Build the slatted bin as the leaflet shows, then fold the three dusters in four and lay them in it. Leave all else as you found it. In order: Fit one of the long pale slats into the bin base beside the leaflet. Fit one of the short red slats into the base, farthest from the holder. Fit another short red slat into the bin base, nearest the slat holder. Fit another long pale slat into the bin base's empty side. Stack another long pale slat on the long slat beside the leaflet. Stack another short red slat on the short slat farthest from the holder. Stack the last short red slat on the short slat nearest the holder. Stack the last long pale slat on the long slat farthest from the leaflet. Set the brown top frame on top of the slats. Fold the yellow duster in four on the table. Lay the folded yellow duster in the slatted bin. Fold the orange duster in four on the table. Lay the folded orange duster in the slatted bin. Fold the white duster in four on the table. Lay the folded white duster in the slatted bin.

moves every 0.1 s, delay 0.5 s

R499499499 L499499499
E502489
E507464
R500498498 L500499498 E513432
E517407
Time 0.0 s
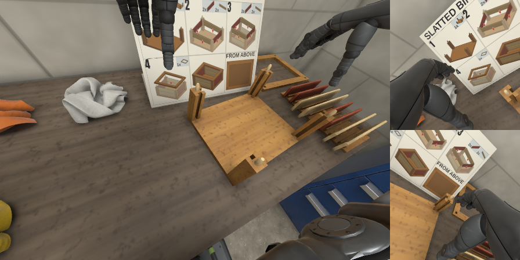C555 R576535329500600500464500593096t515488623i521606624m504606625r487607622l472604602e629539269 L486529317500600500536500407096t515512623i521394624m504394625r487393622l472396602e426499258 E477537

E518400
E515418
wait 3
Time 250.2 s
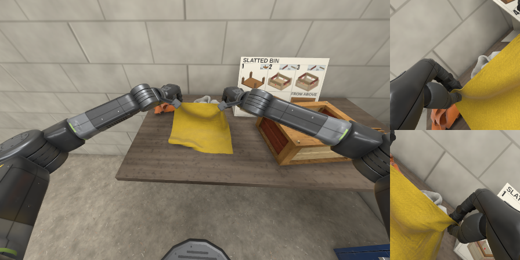C545 R533588383490588546482453586000t513536624i525546624m508549626r490543556l478542551e603561288 L479588388519588544465548419000t512460625i523449626m506448626r490457556l478458551e400566298 E503535

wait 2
R501497501 L500497501
R501496505 L500496505
R501494509 L501494508
R501493511 L502494511
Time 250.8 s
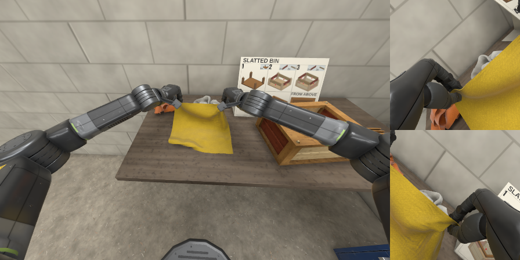C545 R533589383490588546482453586000t513536624i525546624m508549626r490543556l478542551e603561288 L479588389519588544465548419000t512460625i523449626m506448626r490457556l478458551e400566298 E503535

R501492512 L502493512
R501492512501501500500 L502493512
R501492512e492493506 L501492512
R501492513 L502492512
R501492513 L501492512
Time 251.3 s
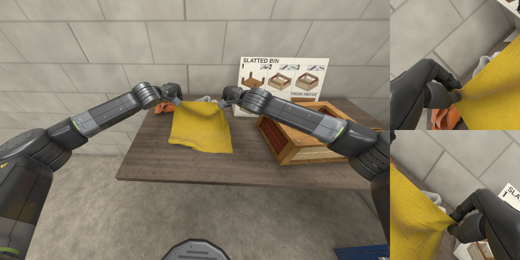C545 R533587386491588546482453586000t513536624i525546624m508549626r490543556l478542551e601560289 L479587392519588544465548419000t512460625i523449626m506448626r490457556l478458551e402565299 E503535

R502492512 L501493512
R502492512 L501492512
R501491512 L502492511e511492505
R501493510 L502493509
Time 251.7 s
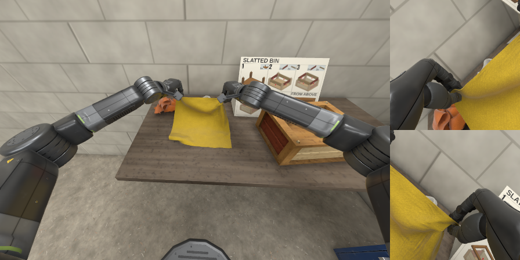C545 R534584392491588547483452586000t513536624i525546624m508549626r490543556l478542551e598558291 L480584397519588544465548419000t512460625i523449626m506448626r490457556l478458551e406563302 E503535

R501495507 L500495507
R500498503 L500497503
hold
hold
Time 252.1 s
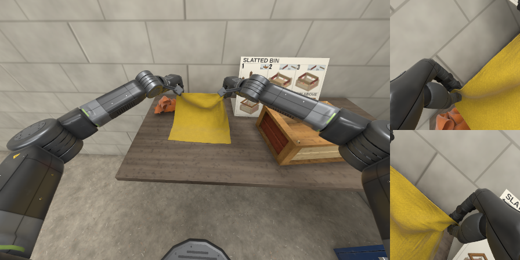C545 R534582397491588547483452586000t513536624i525546624m508549626r490543556l478542551e595556293 L480582402519588544465548419000t512460625i523449626m506448626r490457556l478458551e410561304 E503535

hold
hold
L500499499
hold
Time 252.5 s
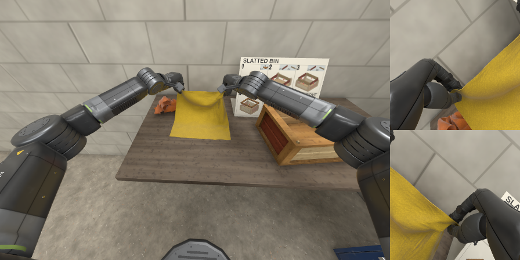C545 R535581399491588547483452586000t513536624i525546624m508549626r490543556l478542551e593555294 L480581405519588544465548419000t512460625i523449626m506448626r490457556l478458551e411560304 E503535

hold
R499500495 L500500495500499499500
R498502491 L499502490
R497505485500499501500 L497504484
R496506480500498501500 L496505479501499500500
R496507478 L496507477
R495507477501499500500 L497508476501499500500
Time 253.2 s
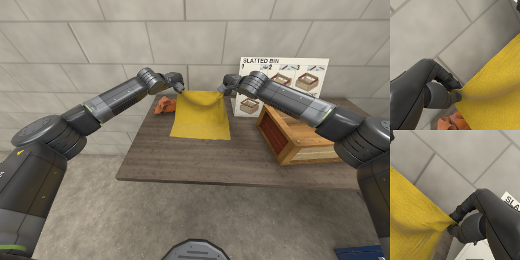C545 R535581399491588547483452586000t513536624i525546624m508549626r490543556l478542551e594556294 L480581404519588544466548419000t512460625i523449626m506448626r490457556l478458551e411560304 E503535

R495508477501499500500 L497508477501499500500
R496508477502499500500e511507492 L496508477502499500500
R497507477503499500500 L497507477502499500500e485508490
R497508477503500500500 L497507476503500500500e485508489
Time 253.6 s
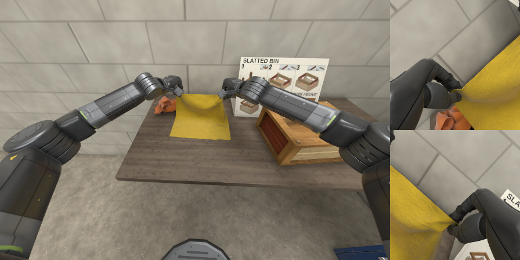C545 R533584392490588547482452586000t513536624i525546624m508549626r490543556l478542551e598558291 L479584397518587545467549419000t512460625i523449626m506448626r490457556l478458551e405564301 E503535

R497508477503500499500 L497508476503500500500e486509489
R496508477503500499500 L497509477503500499500
R497510478503500500500 L497510477503500499500
R497511479503500500500 L497511478503500500500
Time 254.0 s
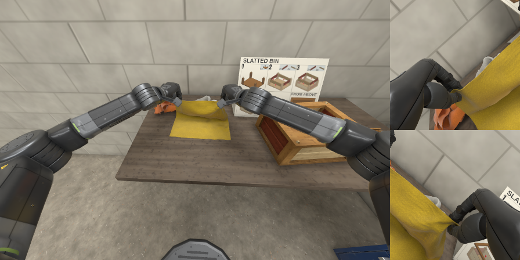C545 R531587384489586550481449584000t513536624i525546624m508549626r490543556l478542551e602561288 L478587389518586548468551420000t512460625i523449626m506449626r490457556l478458551e399567297 E503535

R497513480503500500500 L498513479503500500500
R498513481503500500500 L499514480504500500500
R498515482503500500500 L498515481504500500500
R498516483504500499500e504513492 L498516482503500500500
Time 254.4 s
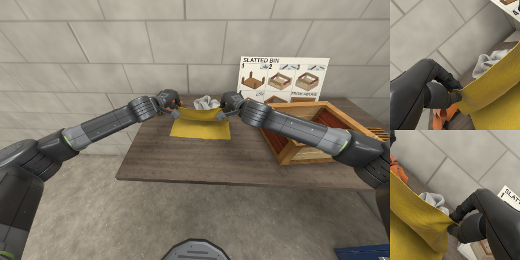C545 R530590375490584553481446582000t513536624i524546624m508549626r490543556l478542551e606566285 L476590380519584551469554422000t512460625i523449626m506449626r490457556l478458551e394572293 E503535

R498518484504500499500e503513493 L498517484503501500500
R498518484504500500500 L498519485503500500500
R498520485503500500500 L499521485504500500500
R499519488503500500500 L500519487
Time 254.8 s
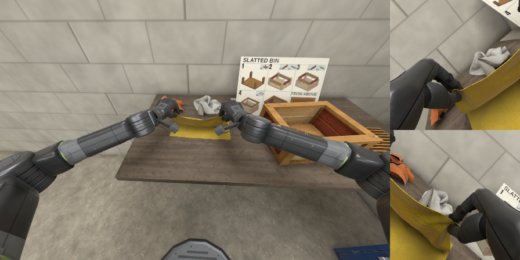C545 R529596368490582557481442579000t513536624i524546624m508549626r490543556l478542551e608572281 L476596372518581556469558425000t512460625i523449626m506449626r490457556l478458551e390578288 E503535

R499517490 L500517489503500500500
R499512492502500500500 L499512493
R499506495 L500507495e499503496
R500502498 L500501498501501500500e499498499
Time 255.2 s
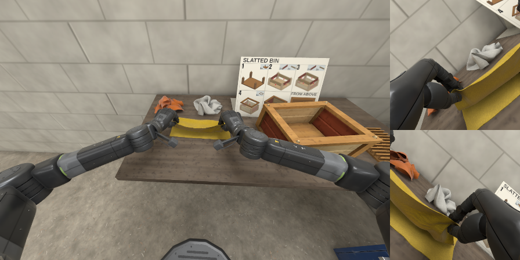C545 R528603362490579561481438576000t513536624i524546624m508549626r490543556l478542551e609577278 L475604367519579559469562428000t512460625i523449626m506449625r490457556l478458551e388584283 E503535

hold
L500499499500500500500
hold
hold
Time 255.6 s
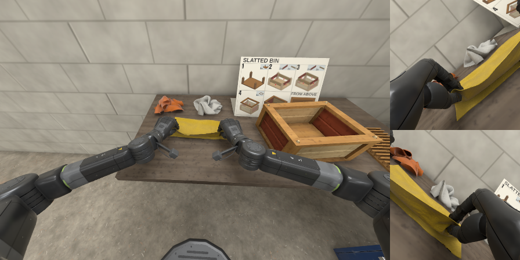C545 R528609359490577563481436575000t513536625i524546624m508549626r490543556l478542551e609582276 L475609364519577561469564429000t512460625i523449626m506449625r490457556l478458551e388588280 E503535

hold
R500496501 L500496501
R501492503 L500493504
R501488506499500500500 L500488507499500500500
R501485508498500499500 L500485508498500500500
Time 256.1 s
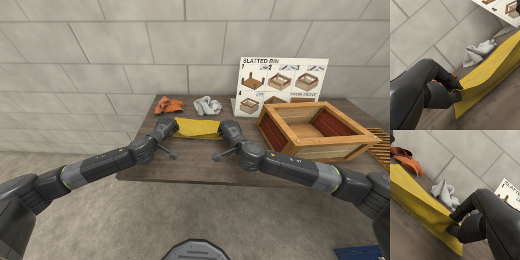C545 R528610360490577563481436575000t513536624i524546624m508549626r490543556l478542551e609582276 L475610364519577561469564430000t512460625i523449626m506449625r490457556l478458551e387588280 E503535

R501483509498499499500 L500483508498500500500
R501483509498499500500e500485507 L501484508498500500500
R502485510498500500500 L501485510498500501500
R502486511 L501486511498500501500
R501491513499500500500 L501491514
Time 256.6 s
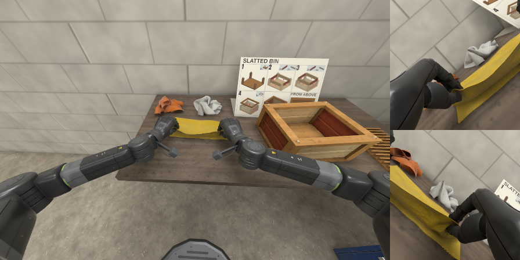C545 R528607361491578562481437575000t513536624i524546624m508549626r490543556l478542551e609580278 L475607366519577560469563429000t512460625i523449626m506449625r490457556l478458551e388585282 E503535

R501497513 L501496513
R501504507501500500500 L501504507501500500500
R500510499502500500500 L500510499502500499500
R500514492503500500500 L500514492503500499500e498510493
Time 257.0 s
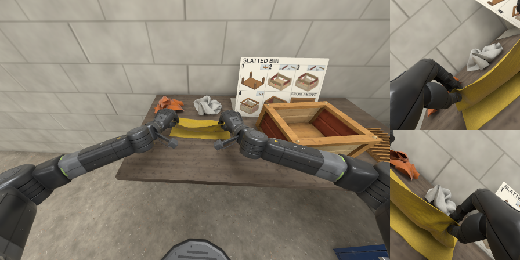C545 R529601365491580560480440577000t513536624i524546624m508549626r490543556l478542551e609574280 L475601370518579558469561427000t512460625i523449626m506449625r490457556l478458551e389581286 E503535

R499514489503500500500 L499514489503500500500e497510492
R499514489503500500500 L499514489503500500500
R499514490503500500500 L499515489503500500500
R500512492503500500500 L499511491503500500500
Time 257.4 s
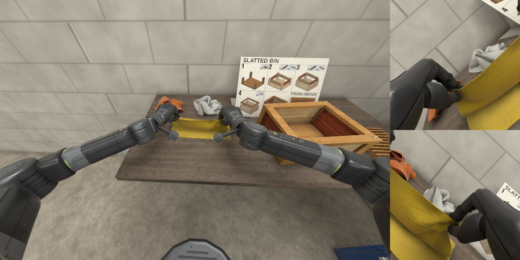C545 R529601369491580560480440577000t513536624i524546624m508549626r490543556l478542551e607575281 L475601374518579558468560427000t512460625i523449626m506449625r490457556l478458551e391582286 E503535

R500508493 L500508493
L500504496501500500500
R500501498 L500501498
R500499499
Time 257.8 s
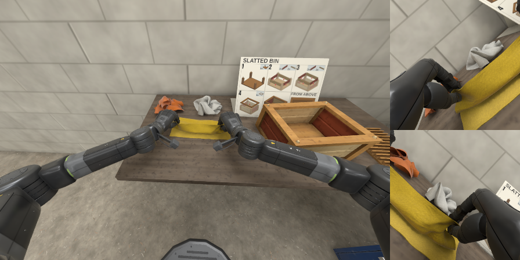C545 R529607366491577563480437575000t513536624i524546624m508549626r490543556l478542551e608581278 L475607370519577561469564429000t512460625i523449626m506449625r490457556l478458551e389587283 E503535

Re500497501
hold
hold
hold
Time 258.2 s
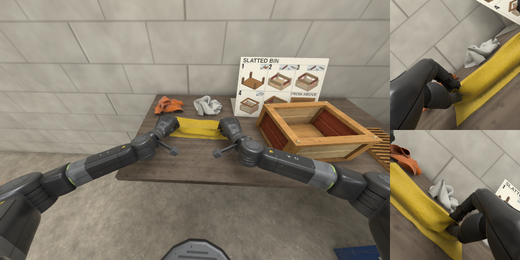C545 R529610364491576565480435573000t513536624i524546624m508549626r490543556l478542551e608583277 L475610368519576563469565431000t512460625i523449626m506449625r490457556l478458551e389589281 E503535

hold
hold
R500500500
hold
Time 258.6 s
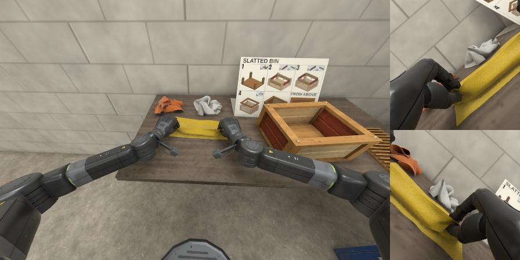C545 R529610364491576565480435573000t513536624i524546624m508549626r490543556l478542551e608582277 L475610369519576563469565431000t512460625i523449626m506449625r490457556l478458551e389589281 E503535

hold
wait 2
R500495501 L500495502
R501490504499500500500 L501490504498500500500
R502483507497500500500 L502484508497500500500
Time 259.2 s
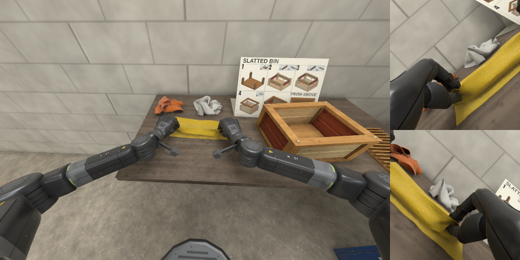C545 R529610365491576565479435573000t513536624i524546624m508549626r490543556l478542551e608583277 L475610368519576563469565431000t512460625i523449626m506449625r490457556l478458551e389589281 E503535

R502480509496500500500 L502481509496500500500
R502478511496500500500 L502478511496500501500
R502478511496500500500 L502478511495500501500
R502477512496500500500e498479510 L502478513495500500500
R502479513495500500500e497479510 L502480513496501500500e505479514
R502481515495500500500e495481510 L502482515496500500500
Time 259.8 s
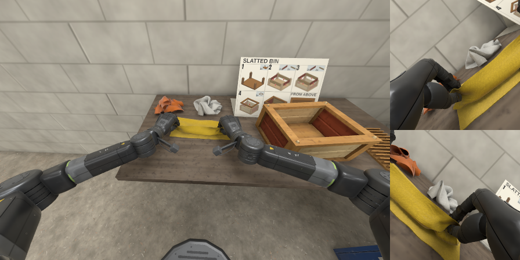C545 R529606366491577563479437575000t513536624i524546624m508549626r490543556l478542551e608579279 L475606371519577561469563429000t512460625i523449626m506449625r490457556l478458551e390585284 E503535

R502482516496500501500e494483509 L503482517496500501500
R503483517496500501500 L503483517496500500500
R504485518496500500500 L503484517496500500500
R503484518496500500500 L503484518496500500500
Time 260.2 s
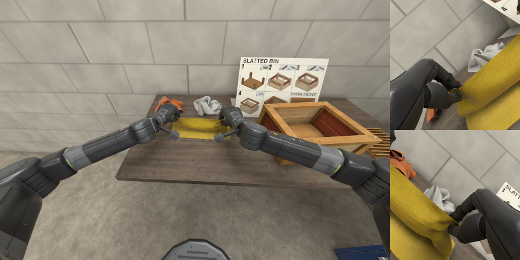C545 R530598371491581558480441578000t513536624i524546624m508549626r490543556l478542551e607571282 L476598375519581555468558425000t512460625i523449626m506449625r490457556l478458551e392577289 E503535

R502485518496500500500 L503485518496500501500
R503486519 L503487519497500501500
R503489520498500500500 L503489520497500500500
R504492521 L503492521
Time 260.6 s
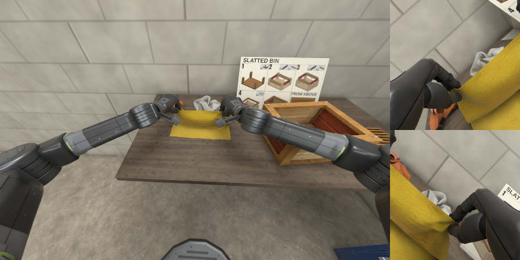C545 R531592378490584553480447582000t513536624i524546624m508549626r490543556l478542551e605564286 L477592382518584551468554422000t512460625i523449626m506449626r490457556l478458551e395570294 E503535

R504495521499500500500 L503495521
R504499521 L504499521
R503503520e486497509 L504502520
R503510517 L502509517
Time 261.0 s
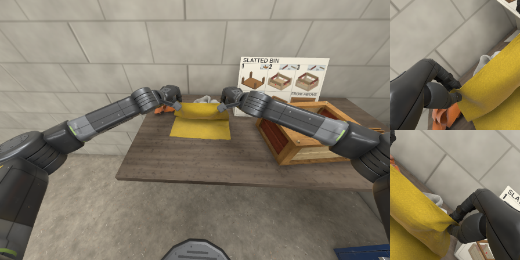C545 R532587385490587549480450584000t513536624i525546624m508549626r490543556l478542551e601560289 L478587390518587546468549419000t512460625i523449626m506448626r490457556l478458551e401565299 E503535

R502514513 L501514513
R501515508 L501516508
R500511504 L501511504
R500505501 L501505501
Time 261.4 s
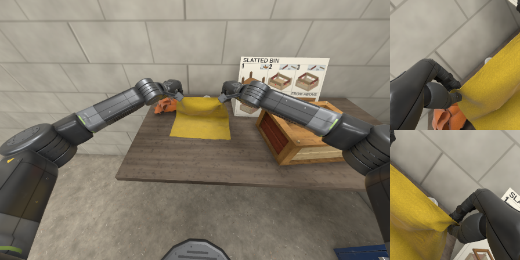C545 R534586394490588547480452585000t513536624i525546624m508549626r490543556l478542551e596558292 L480586398518588545468548419000t512460625i523449626m506448626r490457556l478458551e407564302 E503535

L500501499
hold
hold
L500499499
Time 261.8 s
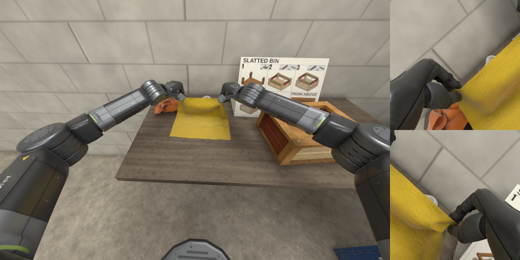C545 R534592399490588547480452585000t513536624i525546624m508549626r490543556l478542551e594560294 L480592404518588545468548419000t512460625i523449626m506448626r490457556l478458551e411566303 E503535

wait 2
R500500496 L499500496
R499502493499500501500 L498502492500500501500
R498505488 L497505487e492501496
R496505485 L496505484
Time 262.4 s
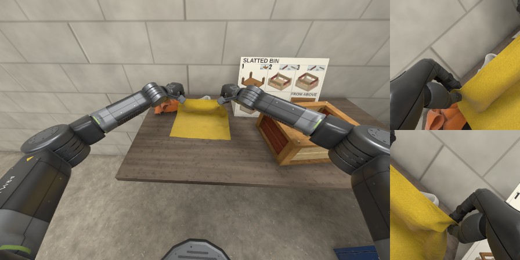C545 R534593400490587547480452585000t513536624i525546624m508549626r490543556l478542551e593561294 L480593404518587545468549419000t512460625i523449626m506448626r490457556l478458551e411567303 E503535

R496505483501500500500 L496505482501499500500
R497505482502500500500 L496504481
R497504481503500500500 L496504481502499500500
R496503481504499500500 L497502481503500500500
R496502482504499500500 L497503480504500500500
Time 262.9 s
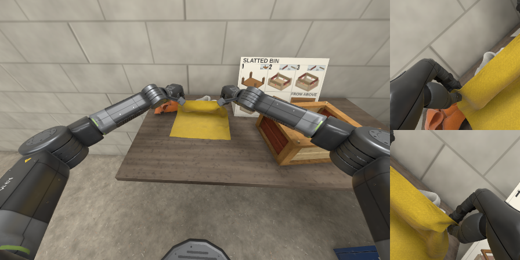C545 R534595397489588547480452586000t513536624i525546624m508549626r490543556l478542551e595563292 L480595401517588545467548419000t512460625i523449626m506448626r490457556l478458551e408568302 E503535

R497504482503499499500e508507494 L497503480504500500500
R497504482503500499500e507507494 L497505481503499500500
R497505481503500500500e507509493 L497505481503499500500
R497506482503500500500e506511492 L497505482503500499500
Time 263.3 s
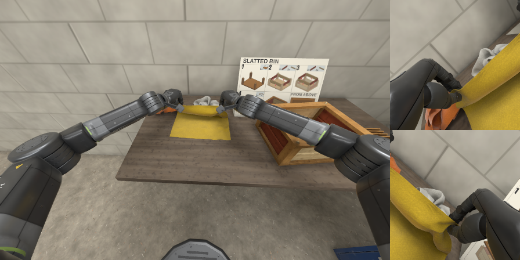C545 R532597390489586549480450584000t513536624i524546624m508549626r490543556l478542551e599567289 L478597394517587547468550419000t512460625i523449626m506448626r490457556l478458551e402572298 E503535

R497507482503499500500e506511492 L496507482503500500500
R496508483504499500500e505512493 L497508482503500500500
R497508483504499500500 L497508482504500500500
R498509484503500500500 L498509482504500500500
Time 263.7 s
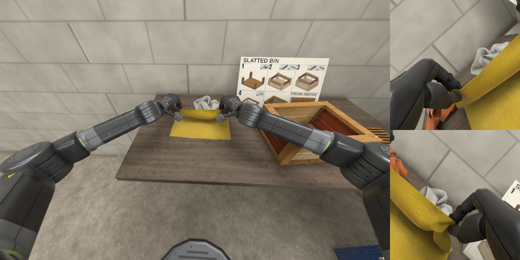C545 R531598383489584553479446581000t513536624i524546624m508549626r490543556l478542551e603570286 L477598387517584551469554422000t512460625i523449626m506448626r490457556l478458551e398576294 E503535

R497508484503500500500 L497508483503500500500
R497509484503500500500 L497510483503499500500e493509489
R498510484503499499500 L498510483503499500500
R499510484503500499500 L499511483503500500500
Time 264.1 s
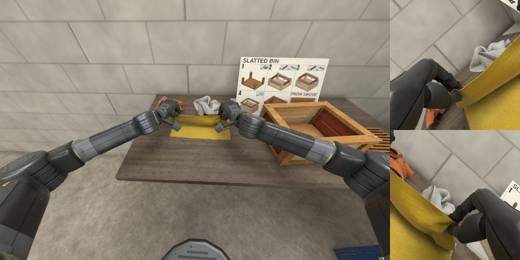C545 R530601377489581557479442578000t513536624i524546624m508549626r490543556l478542551e605574283 L475601380517582555469557424000t512460625i523449626m506449626r490457556l478458551e394581290 E503535

R498510485504500500500 L498510484503500500500
R497508487 L498509487503500500500
R499506491502500500500 L499506490
R500503495 L499502495501500500500
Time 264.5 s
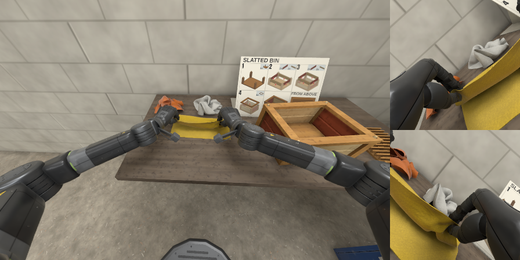C545 R529605371489579560479439576000t513536624i524546624m508549626r490543556l478542551e607579280 L474605374517579559470561427000t512460625i523449626m506449625r490457556l478458551e391585285 E503535

hold
R500499499 L500499499
hold
hold
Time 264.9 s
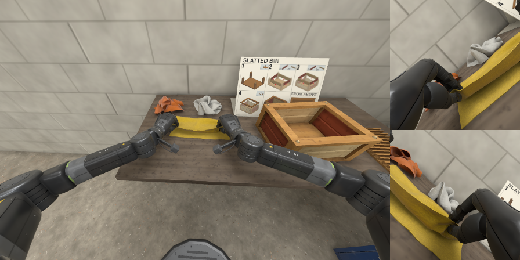C545 R528609366489576564478436573000t513536624i524546624m508549626r490543556l478542551e607584277 L474609369517576562470564429000t512460625i523449626m506449625r490457556l478458551e389589281 E503535

R500499499
Ri496492497m497489494 L500498499
R500497499t503515495i498499499m498495496r500500502l500499501 L500497499t504484494i499506497m500504496r500501502l500501501
R500496499t503502499i500510502m500508499r500499504l500499503 L500495499t503500498i501494499m501493499r500501503l501502505
Rt503492500i501518501m502517500r500499506l501498507 Lt502512499i501486500m501486500r500502508
Rt502489500i501518500m500517499r500499504 Lt502515500i500484501m500487501r500501505l501501507
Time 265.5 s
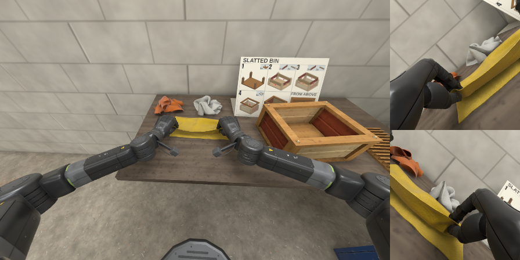C545 R528609365489576564478435573000t513536624i524546624m508549626r490543556l478542551e607584277 L474610368517576562470564429000t512460625i523449626m506449625r490457556l478458551e389589281 E503535

R500498499i499512500m500511500 Li500489500
Ri499505500m500503500r500500502l500500502 Lt500505500i500497499m500497500r500500502
Rt500499500r500500502l500500502
Rr500500502 Li500501500r500500502
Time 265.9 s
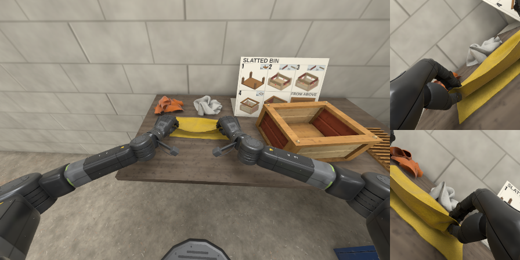C545 R528609365489576564478435573004t515537624i524555626m507556625r490542560l478540554e607584277 L474609368517576563470564430004t515461624i524443625m506442625r490459560l479460555e389589281 E503535

Rr500500502 Lr500500502
R500499498 L500498499
R501498495r500499501 L498498496r500501501
R502498491r500499501 L497497491
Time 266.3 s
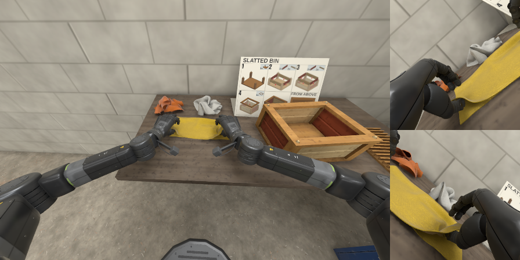C545 R528608365489576564478435573025t515527624i524567625m507566625r490541564l478539559e607584277 L474609368517576563470564429024t515473624i524434625m506433625r490459564l479461559e389589281 E503535

R503497485 L495497486
R503497482e509497492 L494496483t500504500i500495500m500496500
R504496480e509496492 L492495482t500508500i500492500m500492500
R504494481499499500500t500496500i500504500m500505500 L492492484498502500500
R504491482497498499500t500492500i500508500m500508500 L493486489494506502500m500496500
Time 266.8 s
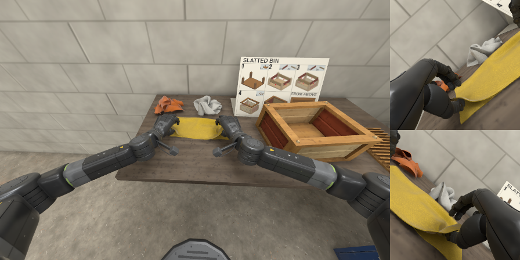C545 R528608364489576564478435573024t515527624i524567625m507566625r490540566l479539560e608584276 L473608366516576563470564429024t515473624i524434625m506433625r490460566l479461559e388588280 E503535

R504485486494496498500i500507500 L493480493490509504500
R504479493490494497500 L494476497488510505500
R503475500487492497500i500501500 L494476499488511504500
R502472503485491497500 L494475500488511504500e493459506
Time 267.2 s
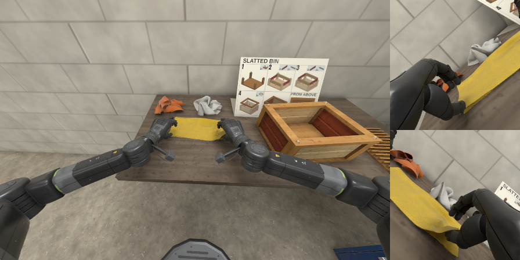C545 R529607357489576564478436573026t515526624i524568625m507567625r490540566l479539560e612583273 L470607360517577562470564429038t515479624i524427625m506427625r490460566l479461559e384587276 E503535

R502472503485491497500 L494476500487511504500
R502472502485491497500e501458507 L495475500487511504500
R502474502486492497500 L496477500488510504500
R502478501488493498500 L497480499490509503500
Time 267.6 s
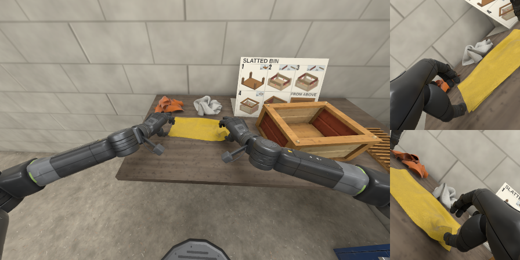C545 R531601353487584553470445578040t515520624i524574625m507574625r490540566l479539560e616573273 L468599358519586548457551426040t515481624i524426625m506426625r490460566l479461559e379573278 E503535

R501485500492495498500 L498487498493506502500
R500492499496497499500 L499493499
R500496499498499500500 L500497499499501501500
hold
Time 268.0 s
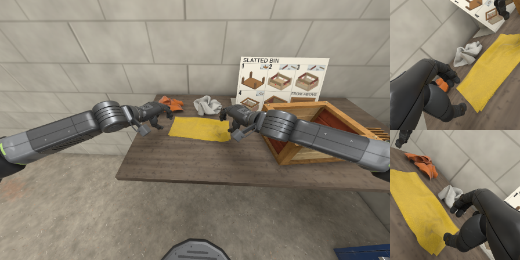C545 R532590354486593534459463583040t515519624i524574625m507574625r490540566l479539560e616557276 L465590358520593530443536426040t515481624i524426625m506426625r490460566l479461559e378559280 E503535

hold
hold
B506497500
B518491500
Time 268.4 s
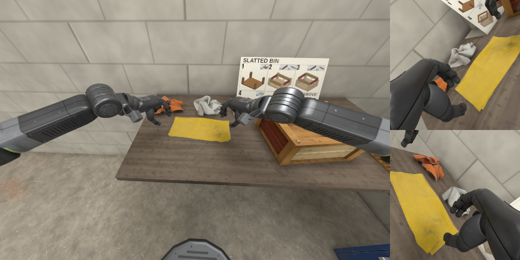C545 R532587354486595526454470584040t515519624i524574625m507574625r490540566l479539560e615553277 L465587358519595523439530427040t515481624i524426625m506426625r490460566l479461559e379556281 E503535

B531485500
B537482500
B534484499
B522490500
